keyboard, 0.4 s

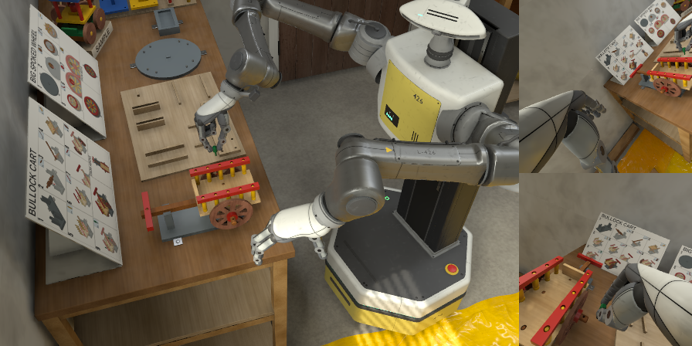R -155 1021 1020, 3 96 -26, -96 -5 -27, 0, tips 17 40 134, 17 63 135, 7 48 69, -11 46 61. L 33 881 591, 0 100 0, 100 0 -5, 104, tips 9 10 133, 25 -112 135, 7 -113 135, -11 -113 131. Base. Camera 1174, -3 74 67, 100 3 0

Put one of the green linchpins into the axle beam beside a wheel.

R> d5 f21 s22 thumb 0 -2 1 index 0 2 1
